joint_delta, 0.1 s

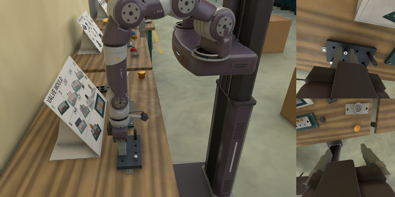R joints 29 -1 23 130 0 28 -29, 276 -307 317, 0 0 -100, 0 -100 0, 94. L joints 18 60 22 95 -2 2 -17, 391 296 44, 0 0 -100, -2 -100 0, 24. Torso joints 848. Base. Camera 337 967 658, -6 -86 -51, -100 8 -2

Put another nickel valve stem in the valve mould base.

L502494511493570500428476 B500500500
